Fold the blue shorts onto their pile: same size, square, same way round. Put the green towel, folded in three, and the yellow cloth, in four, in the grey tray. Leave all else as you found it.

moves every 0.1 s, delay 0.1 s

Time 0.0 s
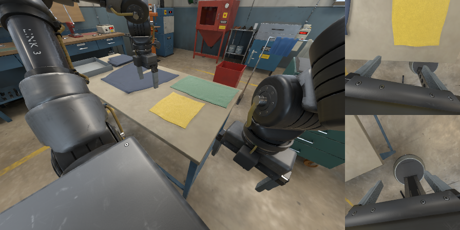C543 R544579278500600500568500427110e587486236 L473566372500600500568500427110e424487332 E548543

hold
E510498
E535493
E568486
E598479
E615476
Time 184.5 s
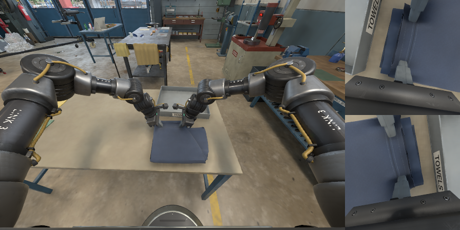C545 R514636358469594515502485599000e585542325 L485636359531594513498514401000e417540322 E500545

hold
hold
hold
R500502501 L500501501
R500502503 L500501503
R500502505 L500501505
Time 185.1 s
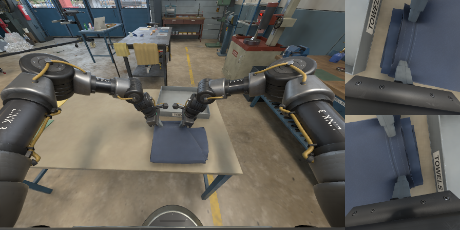C545 R514636358469594514502486599000e585542324 L485636359531594513498514401000e417540322 E500545

R500502507 L500501507
R500502507 L501501508
R501501508 L501501508
R501501508 L500501507
R500501508 L500501508
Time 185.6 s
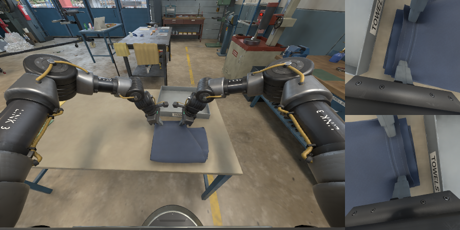C545 R514636362469594514502486599000e584542325 L485636362531594512498514401000e418540322 E500545

R500502507 L500501508
R500501507 L500501508
R500501508 L500501507
R500501508 L501501507
R500501506 L501500506
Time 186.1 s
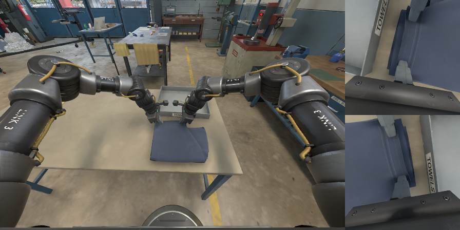C545 R514636365469594514502486599000e582543325 L485636366531594512498514401000e420541323 E500545

R501501505 L500500504
L500500503
hold
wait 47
R500501501 L500501500
R500502501 L500502501
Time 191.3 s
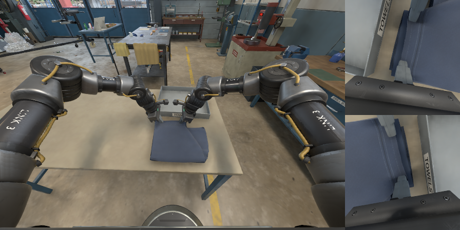C545 R514636366469594514502486599000e582543325 L485636367531594513498514401000e420541323 E500545

R500502503 L500501503
R500502505 L500501505
R500502507 L500501506
R500501506 L500501506
R500501505 L500500504
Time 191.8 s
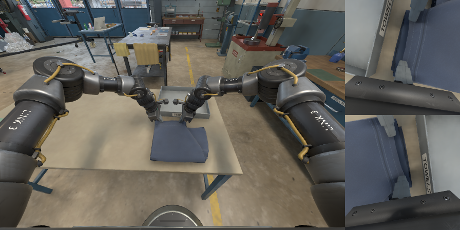C545 R514637368469594514502486599000e581544325 L485637369531594512498514401000e421542323 E500545

R500501503 L500500503
hold
hold
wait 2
R500492501e498490499 L500492500
R500483500e500485498 L500483500e500485498
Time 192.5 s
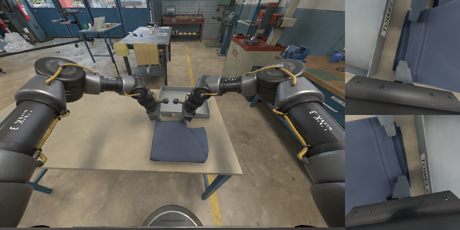C545 R514637369469594514502486599000e581543325 L485637370531594512498514401000e422542323 E500545

R503474497 L498473497
R508470492499500499500 L494470492500500501500
R517474484498500498500 L488474483499500502500
R524480477498500497500 L483481476498500503500
R528485473497500497500 L480485473497499503500
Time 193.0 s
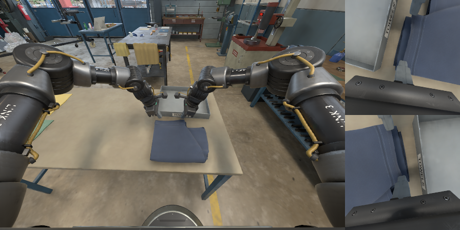C545 R519625365471595513502487599000e587533322 L482625365530595512498513401000e416531320 E500545

R530486473497499497500 L480485472497499503500
R530486473497499497500e526482487 L479485472497499504500
R530486472497500497500e525481486 L479486471497499504500e483481488
R530485472497500497500 L479485471497499504500e483481487
R530485472497499496500 L479486471497500503500e483483487
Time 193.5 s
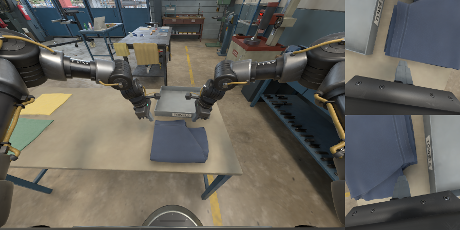C545 R534617351476597509501491600000e601524315 L472617351524597508499509400000e406522314 E500545

R530486473497499496500 L479485472497500503500
R529486473497499497500 L479486472497499503500
R529486472497500497500 L479486472497499503500
R530485472497500497500 L480485472497499504500
R530485472497500496500 L480485471497499504500
